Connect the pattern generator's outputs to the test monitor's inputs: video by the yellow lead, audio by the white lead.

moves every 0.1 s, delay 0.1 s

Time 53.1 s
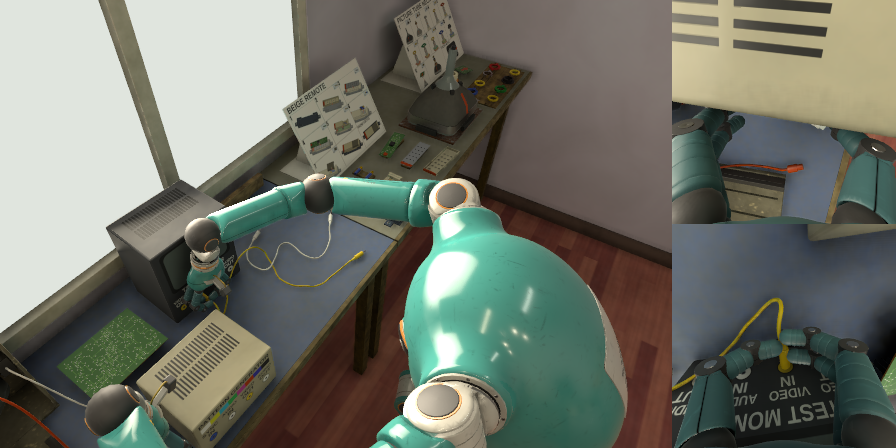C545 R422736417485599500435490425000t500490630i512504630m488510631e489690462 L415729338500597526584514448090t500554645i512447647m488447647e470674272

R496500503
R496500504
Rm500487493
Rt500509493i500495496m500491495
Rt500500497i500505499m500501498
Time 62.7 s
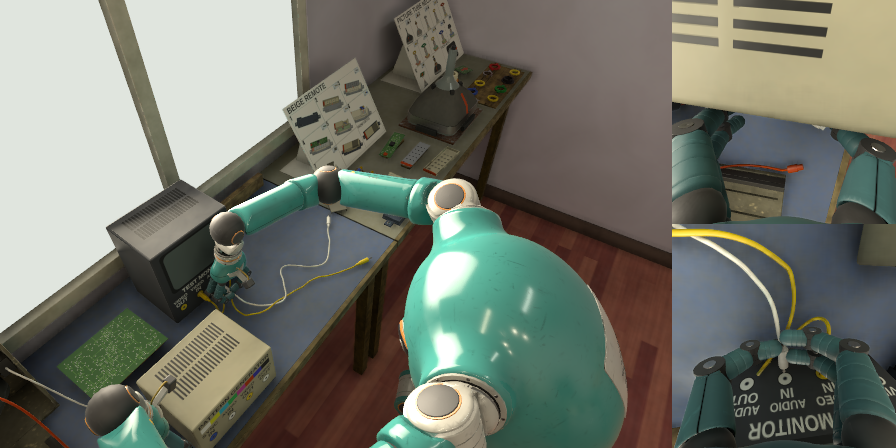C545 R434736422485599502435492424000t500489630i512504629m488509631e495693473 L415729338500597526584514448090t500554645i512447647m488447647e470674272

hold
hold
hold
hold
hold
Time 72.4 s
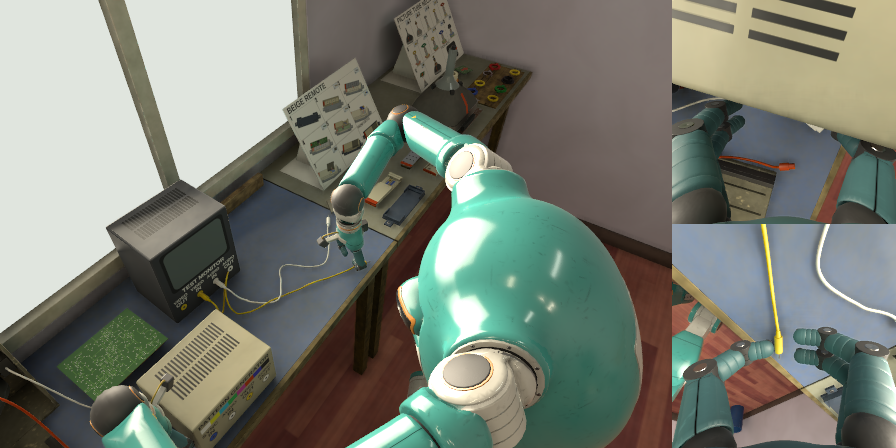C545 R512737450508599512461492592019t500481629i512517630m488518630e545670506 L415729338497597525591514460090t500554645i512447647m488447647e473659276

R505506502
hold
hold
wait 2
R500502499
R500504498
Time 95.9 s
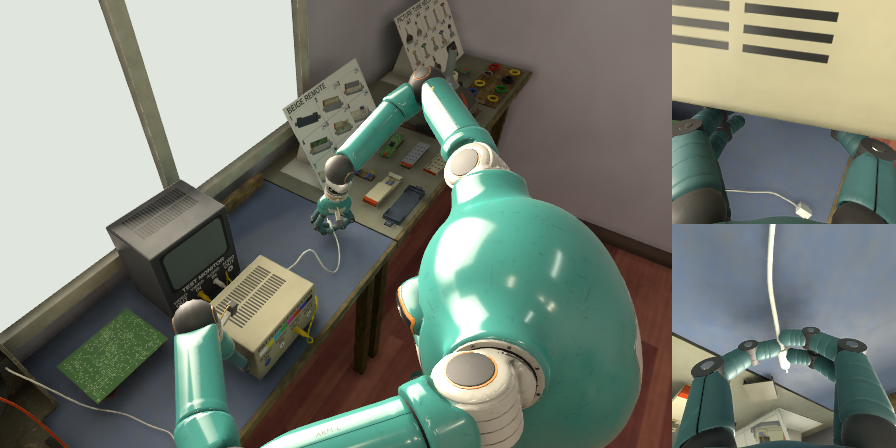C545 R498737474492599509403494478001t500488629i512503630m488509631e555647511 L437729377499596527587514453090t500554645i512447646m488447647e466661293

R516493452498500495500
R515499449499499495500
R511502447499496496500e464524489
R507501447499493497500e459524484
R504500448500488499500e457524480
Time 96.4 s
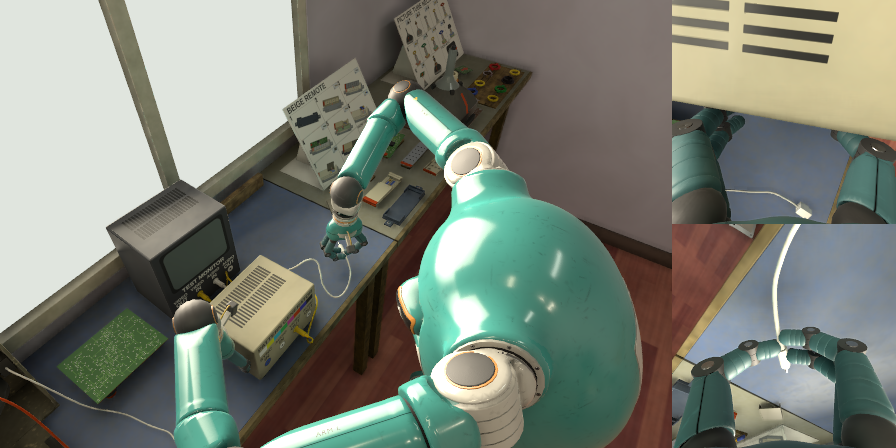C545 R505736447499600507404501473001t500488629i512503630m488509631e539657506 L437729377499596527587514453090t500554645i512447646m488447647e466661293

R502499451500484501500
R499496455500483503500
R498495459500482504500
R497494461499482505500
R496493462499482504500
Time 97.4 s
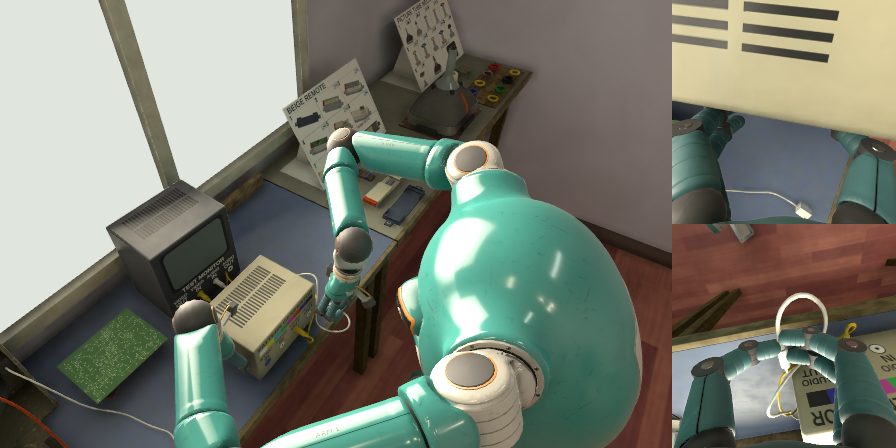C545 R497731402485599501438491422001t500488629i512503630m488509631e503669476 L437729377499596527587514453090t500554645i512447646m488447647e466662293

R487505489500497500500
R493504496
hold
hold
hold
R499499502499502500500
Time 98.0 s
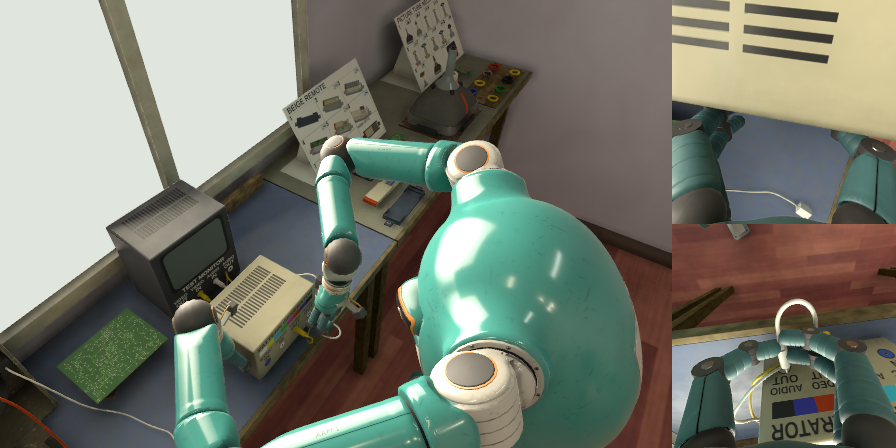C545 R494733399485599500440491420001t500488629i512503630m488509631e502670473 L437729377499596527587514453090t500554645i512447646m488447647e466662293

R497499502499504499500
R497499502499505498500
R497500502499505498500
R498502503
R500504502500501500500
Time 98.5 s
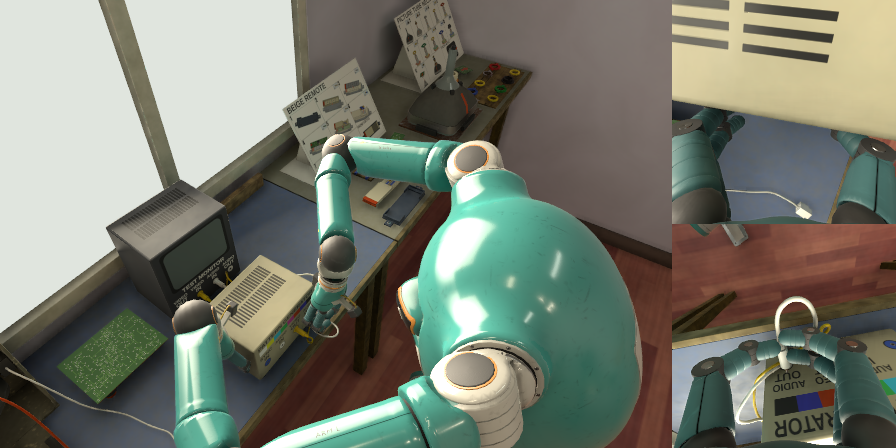C545 R492732400487599500434491425001t500488630i512503630m488509631e503670474 L437729377499596527587514453090t500554645i512447646m488447647e466662293

R501505502
R501505501
R500505501
R500505501
R501505501
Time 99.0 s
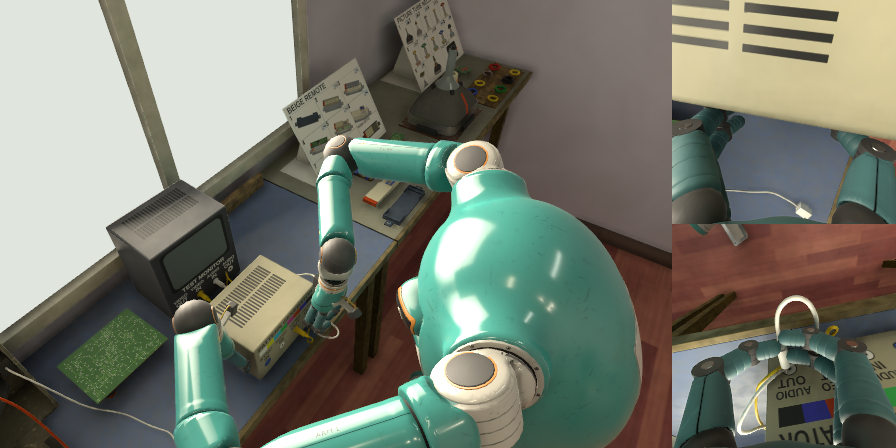C545 R493735401487599500434491425001t500488630i512503630m488509631e504672475 L437729377499596527587514453090t500554645i512447646m488447647e466662293

R501505501
R501505502
R501505502
R501505501
R500505501
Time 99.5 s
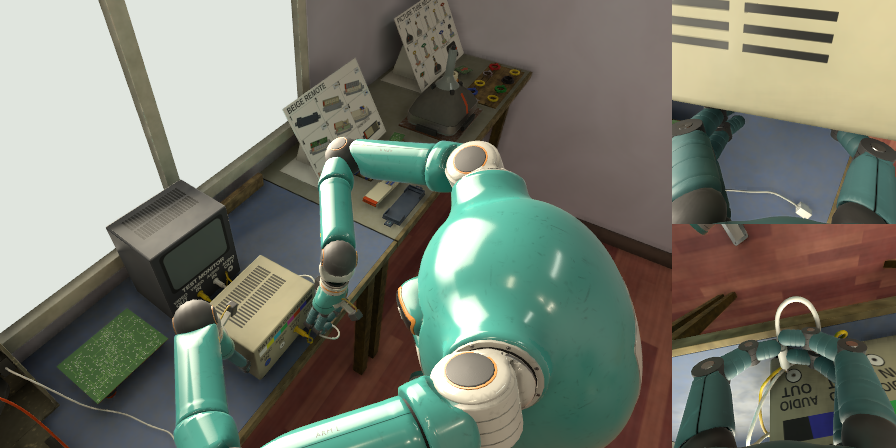C545 R493738401487599500434491425001t500488630i512503630m488509631e505673475 L437729377499596527587514453090t500554645i512447646m488447647e466662293

R500506501
R501506502t500511493i500492496m500490495
R501505501t500510494i500493496
R501505501
R501505501
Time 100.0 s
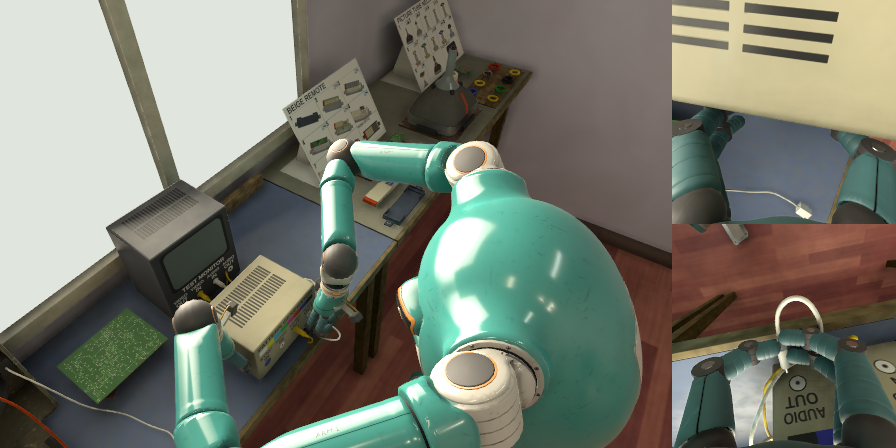C545 R494741402487599500434491425001t500488630i512503630m488509631e506675476 L437729377499596527587514453090t500554645i512447646m488447647e466662293

R501505501
R501505501
R501505501
R500503501
hold
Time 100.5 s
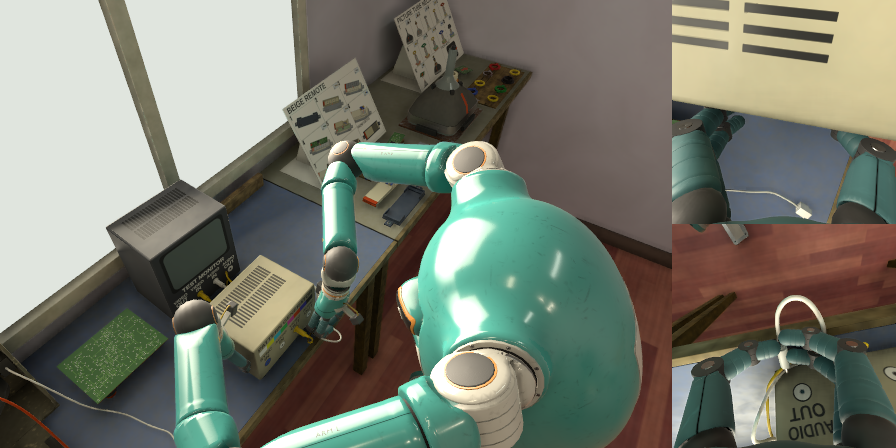C545 R494743402487599500434491425001t500488630i512503630m488509631e506676476 L437729377499596527587514453090t500554645i512447646m488447647e466662293

hold
hold
R500496498
R499492496
R498489495500499499500
R498488495
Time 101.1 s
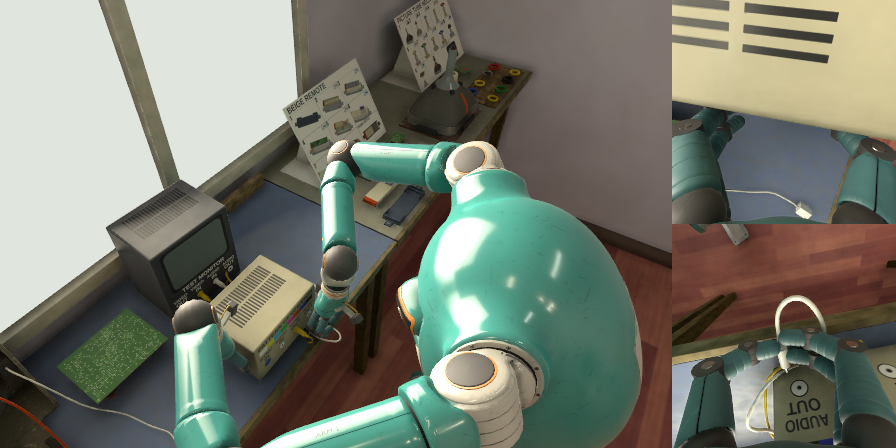C545 R494740401488599500435492425001t500488630i512503630m488509631e505675475 L437729377499596527587514453090t500554645i512447646m488447647e466662293

R497488495
R498491496
R498495498
R499498499499500500500
hold
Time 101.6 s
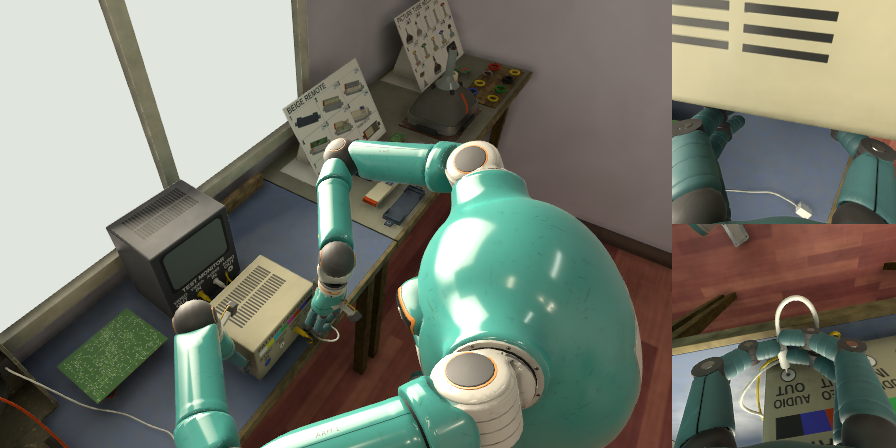C545 R493736400488599499435492425001t500488630i512503630m488509631e504673474 L437729377499596527587514453090t500554645i512447646m488447647e466662293

hold
hold
R499500501501500501500
R498500501
R497500502
R496500503
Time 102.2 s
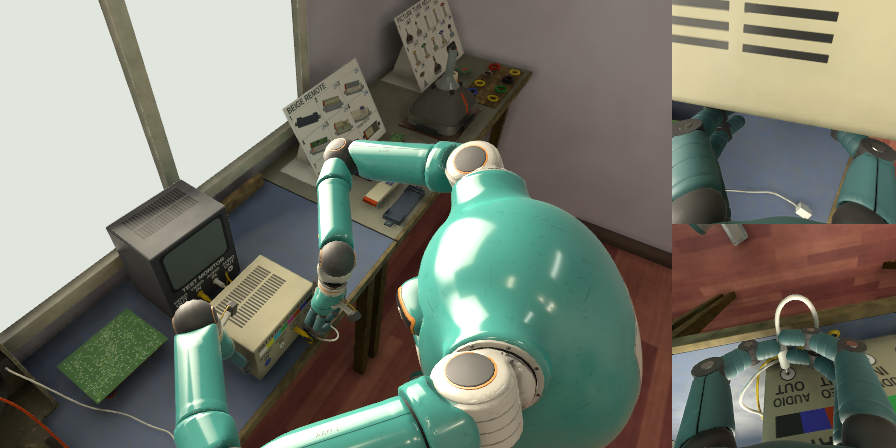C545 R492736400487599500435491425001t500488630i512503630m488509631e504673474 L437729377499596527587514453090t500554645i512447646m488447647e466662293

R496500503
R496500503
R495500503t500512493i500492496
R494500504t500513492i500491495m500489494
R494499504t500514491i500490494m500488493
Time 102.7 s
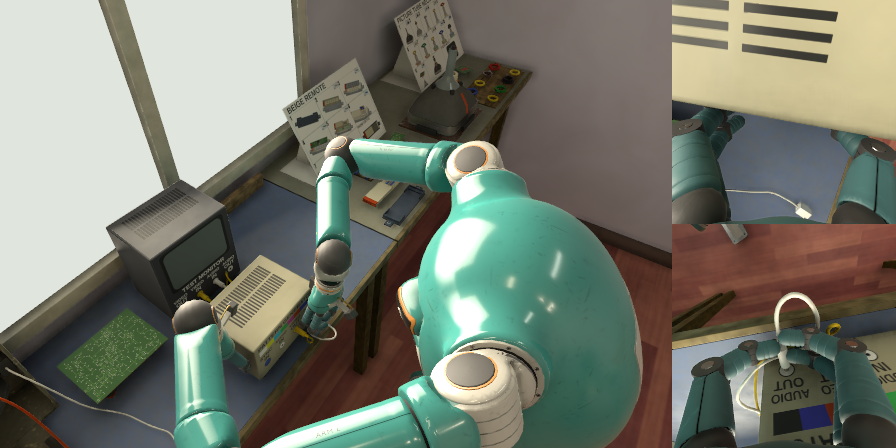C545 R490736401487599500435491425001t500488630i512503630m488509631e504672475 L437729377499596527587514453090t500554645i512447646m488447647e466662293

R494499504501500501500t500515490i500489493m500487492
R493500505
R493500505
hold
hold
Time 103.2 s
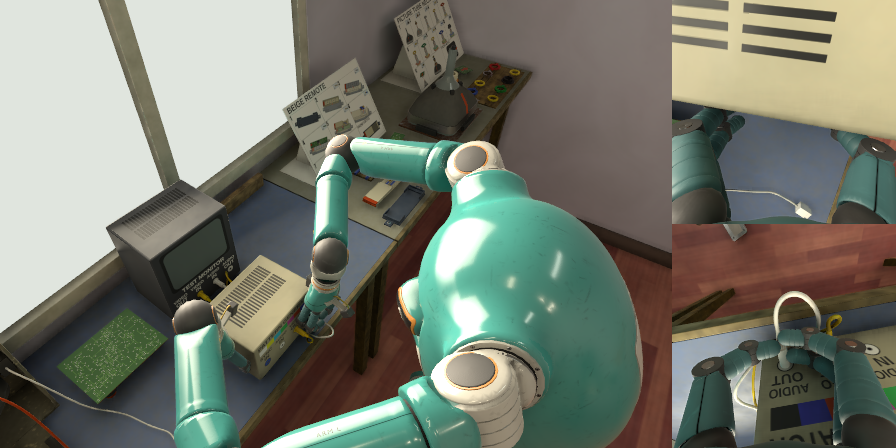C545 R489736402487599500435492424001t500488630i512502630m488509631e504672476 L437729377499596527587514453090t500554645i512447646m488447647e466662293

R497500502
R499500501e499496500
R501500500
R502500499
hold
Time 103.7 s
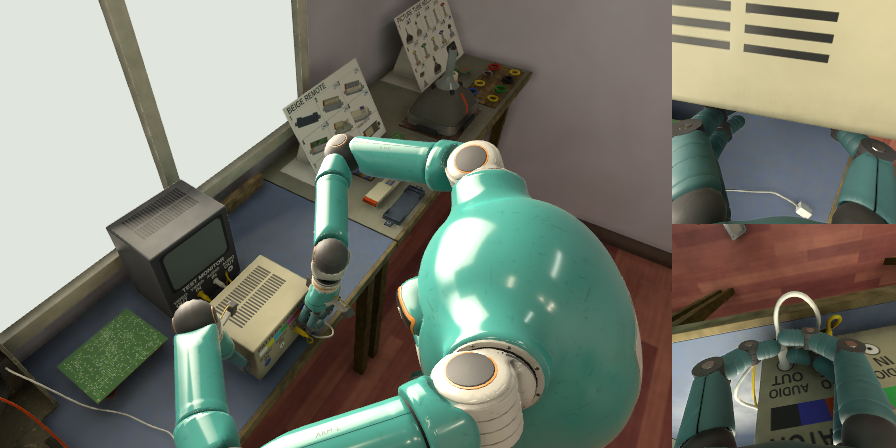C545 R489736402486599501435492425001t500488630i512502630m488509632e504671476 L437729377499596527587514453090t500554645i512447646m488447647e466661293

Rt500512492i500492495m500489494
Ri500491495
Rt500514491i500490494m500488493
Rt500515490m500487492
hold
L500499499
R500499500t500510493i500495496m500492494 L498496496
R498499501t500501497i500506499m500501497 L495492491500500501500
Rt500494500i500510500m500507499 L494483484501500504500
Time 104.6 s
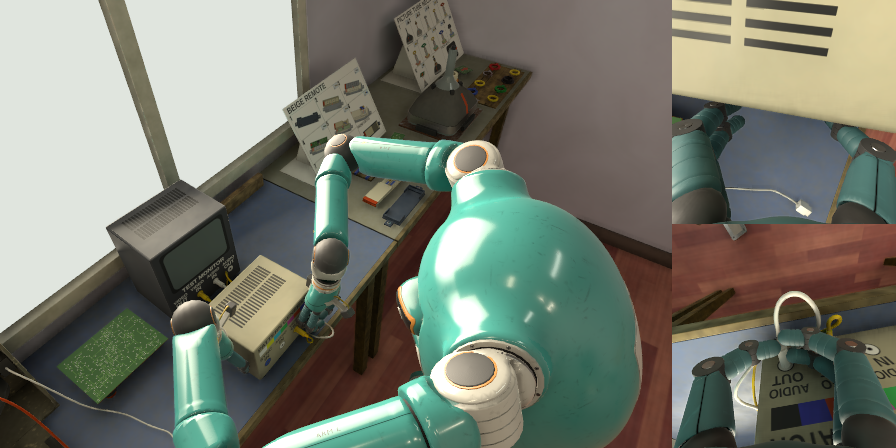C545 R489736402487599500435492424002t500488630i512504630m488510631e504671476 L436727375499596526587514453090t500554645i512447646m488447647e466660292

R498500501500500500500t500493500i500511500m500508499 L495474478503500506500
Rt500492501i500513501m500508500 L497465474504500509500
R500499499t500496500i500508501m500504500 L502461472504500511500
R502495499t500499500i500504501 L504461474504500511500
R504489498 L503467478503500508500
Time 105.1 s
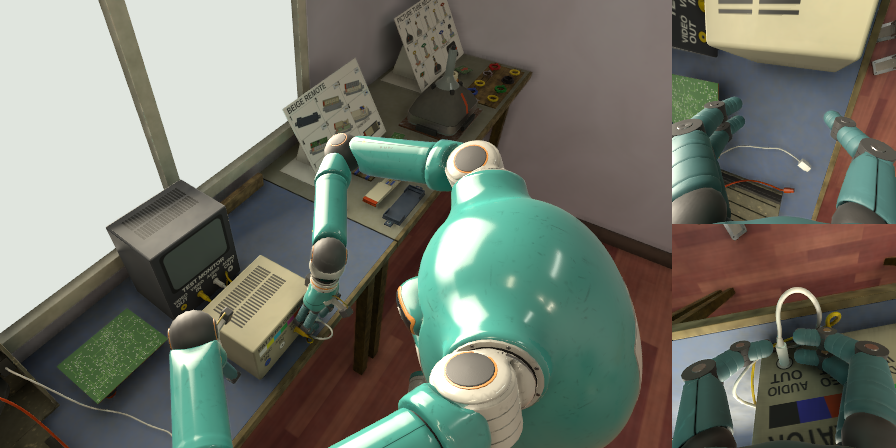C545 R489735402487599500435492424020t500480630i512518630m488518630e504670476 L435709362482593533583532455090t500554645i512447646m488447647e474650274

R505482495499500501500 L502477485502500504500
R507475491498500503500t500501500 L501486491501500502500
R509469485497500507500 L500494496
R509465479496500510500t500497500i500504500m500504501
R508467478495500510500t500488500i500512500m500512500
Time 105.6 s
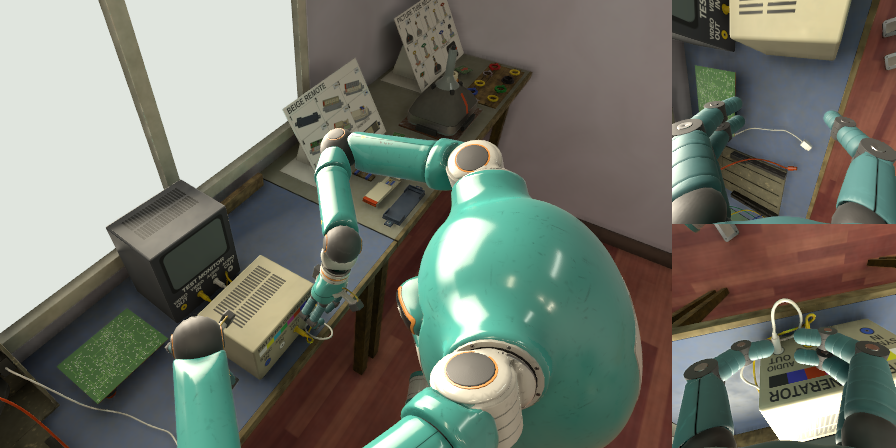C545 R492721396477597496436482425020t500481630i512518631m488518630e501665472 L436701357478591535582537456090t500554645i512447646m488447647e478646268

R507472481496500508500t500487501i500512500
R505480487497500505500m500509500 L500500500
R503488492499500503500
R501494497
Rm500501500
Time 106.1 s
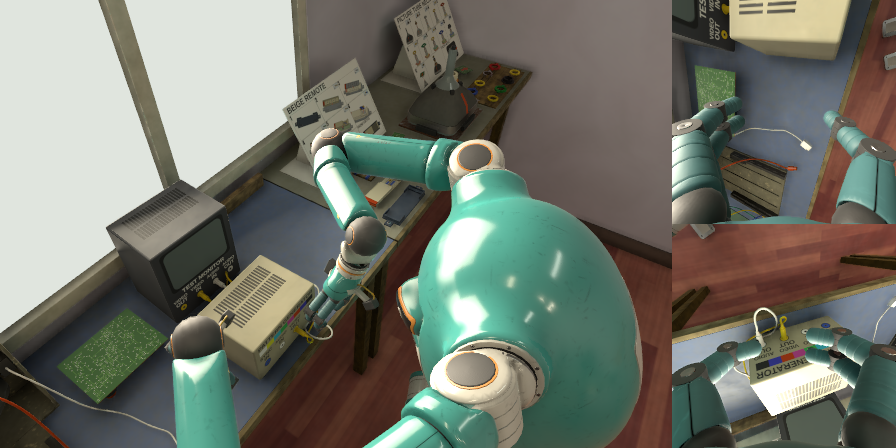C545 R494711389468594492439473426044t500468631i512530631m488530631e497661467 L436701357478591534582537455090t500554645i512447646m488447647e478646268

Rt500500499
hold
hold
hold
hold
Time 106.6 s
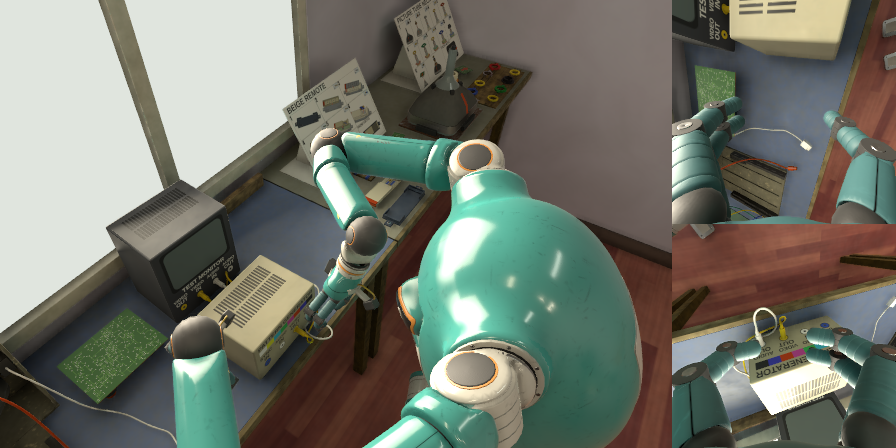C545 R494711389468595492439473426045t500468630i512530631m488530631e497661467 L436701357478591534582537455090t500554645i512447646m488447647e478646268

hold
hold
hold
hold
hold
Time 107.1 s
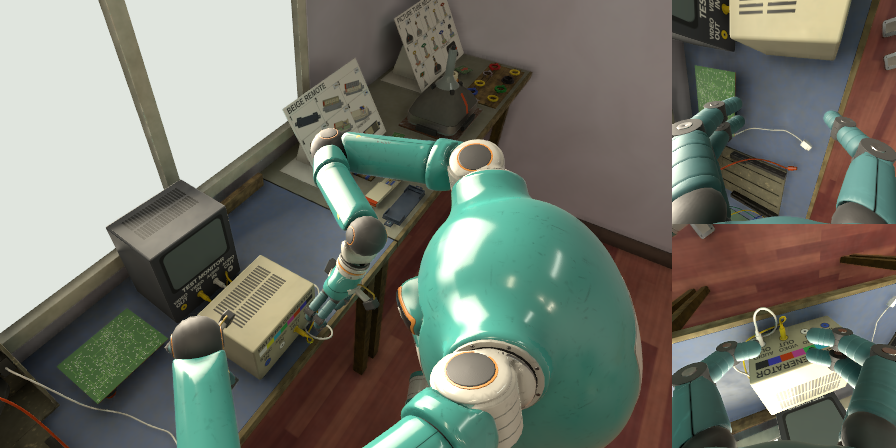C545 R494711389468595492439473426045t500468630i512530631m488530631e497661467 L436701357478591534582537455090t500554645i512447646m488447647e478646268

done
